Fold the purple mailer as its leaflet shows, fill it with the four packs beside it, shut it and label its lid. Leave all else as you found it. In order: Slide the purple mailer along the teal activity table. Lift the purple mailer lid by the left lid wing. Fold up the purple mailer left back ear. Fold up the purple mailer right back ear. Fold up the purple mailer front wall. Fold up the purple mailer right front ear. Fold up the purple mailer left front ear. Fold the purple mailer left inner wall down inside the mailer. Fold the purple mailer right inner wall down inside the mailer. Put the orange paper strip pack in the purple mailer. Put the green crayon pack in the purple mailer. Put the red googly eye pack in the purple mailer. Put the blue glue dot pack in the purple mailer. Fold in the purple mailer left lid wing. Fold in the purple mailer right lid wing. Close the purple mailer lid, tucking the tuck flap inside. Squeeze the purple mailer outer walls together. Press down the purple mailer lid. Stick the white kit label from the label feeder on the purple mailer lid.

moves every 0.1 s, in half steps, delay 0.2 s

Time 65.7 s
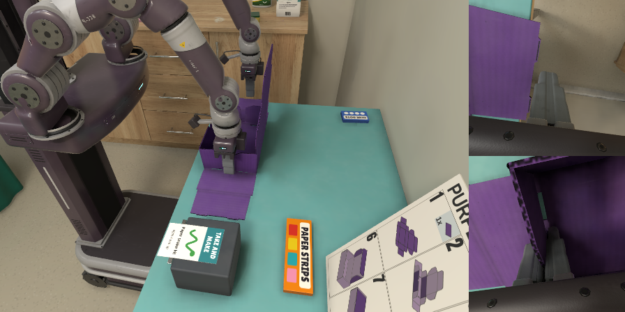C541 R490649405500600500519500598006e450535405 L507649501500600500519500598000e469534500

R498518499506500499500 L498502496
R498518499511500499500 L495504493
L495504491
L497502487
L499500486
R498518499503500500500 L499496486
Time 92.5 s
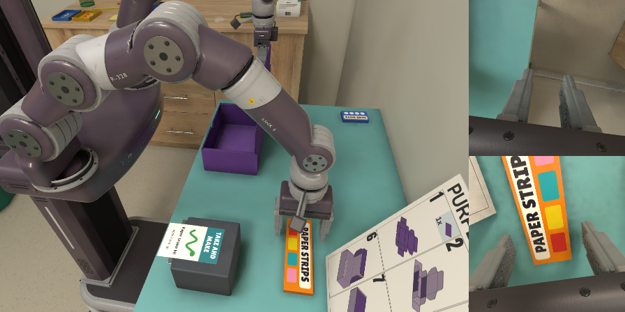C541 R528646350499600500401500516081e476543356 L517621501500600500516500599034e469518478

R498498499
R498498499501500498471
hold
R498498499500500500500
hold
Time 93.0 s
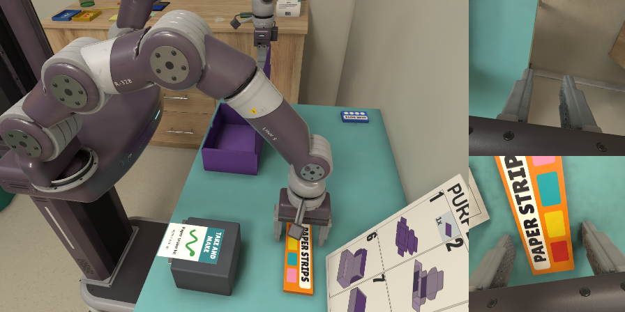C541 R528649350500600500401500515079e477545356 L517621501500600500516500599034e469518478

hold
R498498499500500500497
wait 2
R497448500
R494396501
R479374503
R457386508
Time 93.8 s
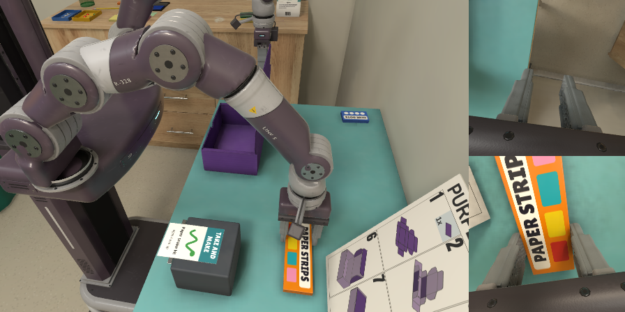C541 R528646350500600500401500515054e476543356 L517621501500600500516500599034e469518478

R423422517
R393460522
R374484525
R372494529500502503500
R374498538
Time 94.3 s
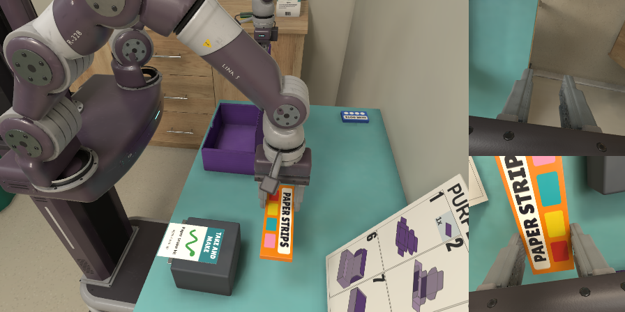C541 R514623353501600500401501516054e459522359 L517621501500600500516500599034e469518478

R384498549
R413498576
R450498604502502501500
R487500619
R510500623
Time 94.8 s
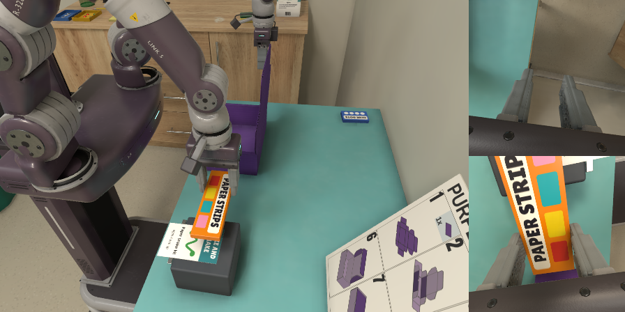C541 R485622365501600499401501517054e440511366 L517620501500600500516500599034e469518478

R520498626
R523498626
R523500626
R523502626503500500500
R523502626
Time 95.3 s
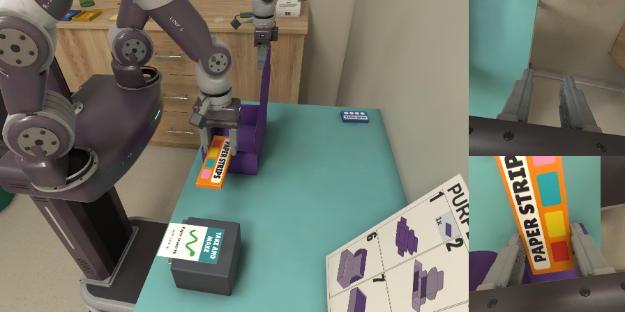C541 R487622397500600499402500518054e443513380 L517621501500600500516500599034e469518478

R524502627
R523504626
R522504617
R512502576
R504500529
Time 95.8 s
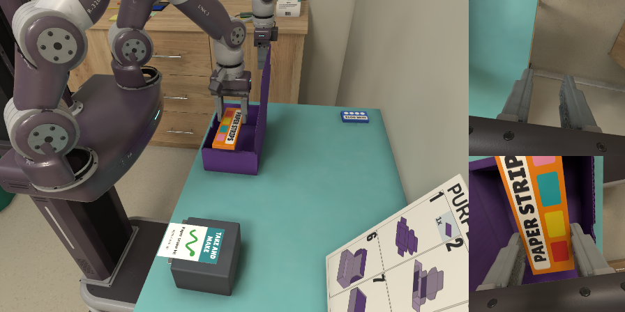C541 R493623430500600499402500518054e450523397 L517621501500600500516500599034e469518478

hold
hold
R497538500
R497578503
R497598503
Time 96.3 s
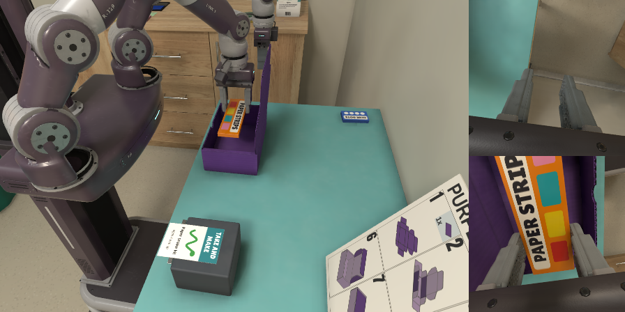C541 R495623440500600500402500518054e451526402 L517621501500600500516500599034e469518478

R497592500
R497574497
R497550497501500498514
R497526497
hold
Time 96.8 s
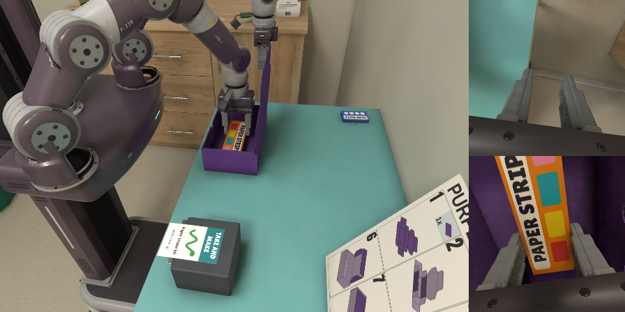C541 R495645440500600500402500518054e458538408 L517621501500600500516500599034e469518478

hold
R498498499
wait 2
R498448499
R497400497500500500513
R496378486
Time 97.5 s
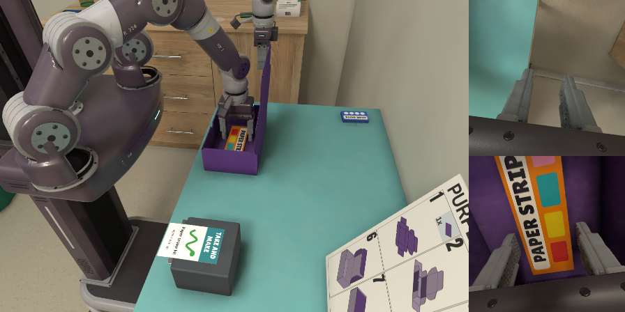C541 R495648440500600500402500518068e459540409 L517621501500600500516500599034e469518478

R491388467
R485420433
R481456401499502502500
R477482381
R473494376
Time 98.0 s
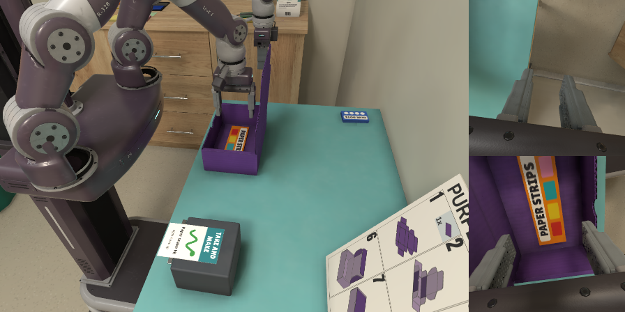C541 R494623433501600501402501518081e450523398 L517621501500600500516500599034e469518478

R472500378497502500500
R472500378
R473500376
R475500374499502502500
R473500376e487480447 Le500502500
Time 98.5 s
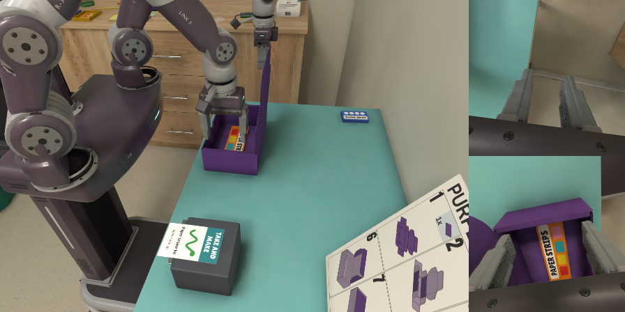C541 R488621403501600501402500519081e443514382 L517621501500600500516500599034e469518478

R473502376497502500500
R478502377
R482502375497502500500
R492500376
R500500375
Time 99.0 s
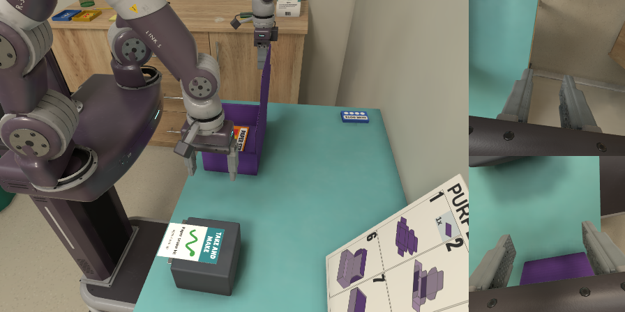C541 R482622371501600501402500520081e439510367 L517621501500600500516500599034e469518478

R510500376496502502500
R514502377
R516502375497502500500
R516500375
R516500375496502499500
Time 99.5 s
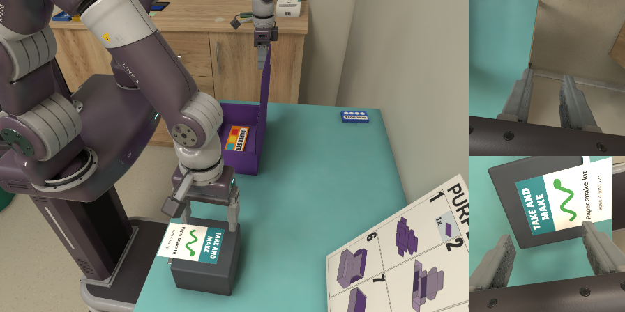C541 R484622339500600501402499522081e441512353 L517621501500600500516500599034e469518478

R516500375496502499500
R516502375
R517502374497502500500
R517502376496502499500
R517500376494502495500
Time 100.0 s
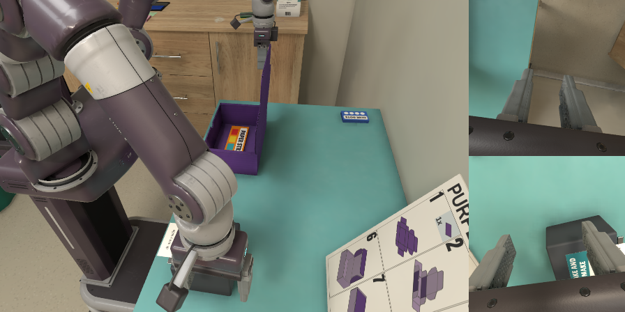C541 R488623307500600501403500523081e446519337 L517621501500600500516500599034e469518478

R517502376492502494500
R515510382492502494500
R510544410496502499500
R505574444499502502500
R502562476
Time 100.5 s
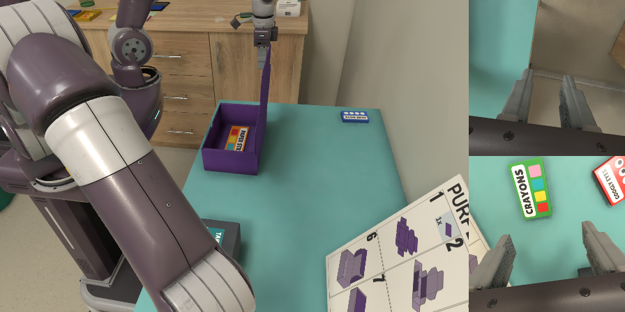C541 R493624275503600498403503524081e450532320 L517620501500600500516500599034e469518478

hold
R497500500498500499500
hold
hold
hold
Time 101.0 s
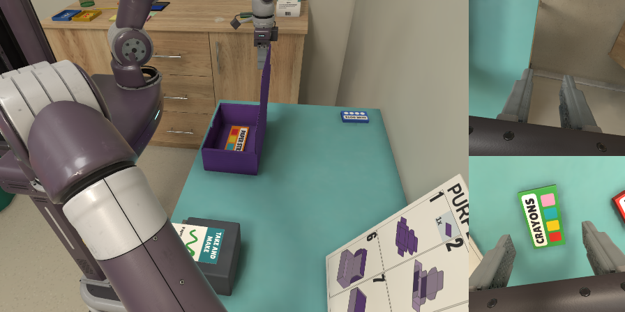C541 R494635268502600498403502525081e453542314 L517620500500600500516500599034e469518478

R500498500
R503518500502500501500
R507556498503498503500
R507576498503496503500
R503564500
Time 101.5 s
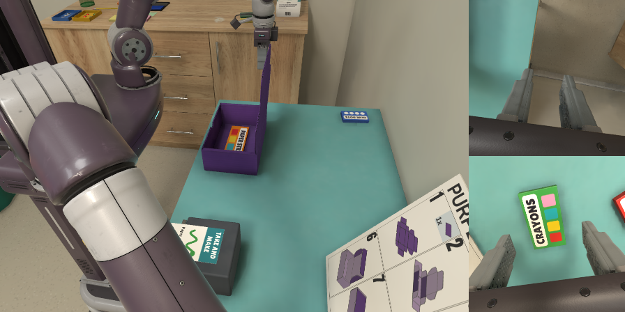C541 R494636268502600499403502525081e454543313 L517620501500600500516500599034e469518478

R500538500
hold
hold
hold
R499498502500500500470
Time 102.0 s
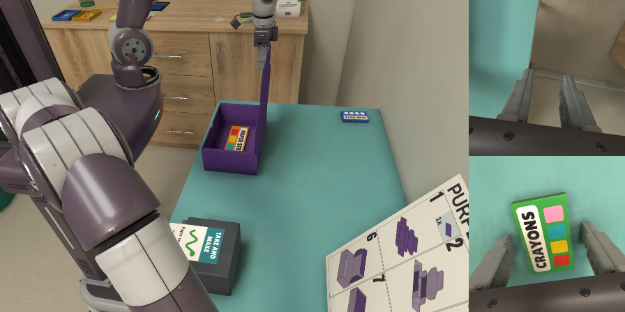C541 R495650267500600500403500523081e457553310 L517620500500600500516500599034e469518478

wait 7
R499498502
hold
hold
R499444502498500499500
R498394506495500496500
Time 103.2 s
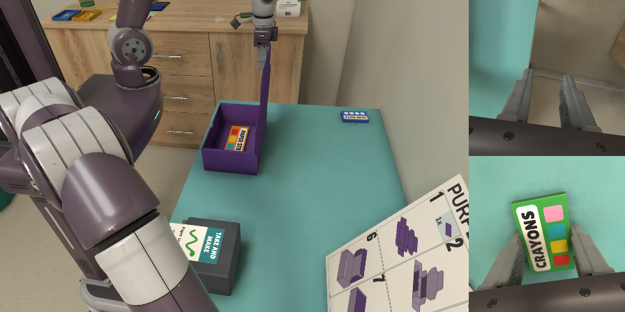C541 R495649267500600500403500523054e457553310 L517620500500600500516500599034e469518478

R495372522494500495500
R490386546495500496500
R486420579500500500500
R481458610505498504500
R479486625506498505500
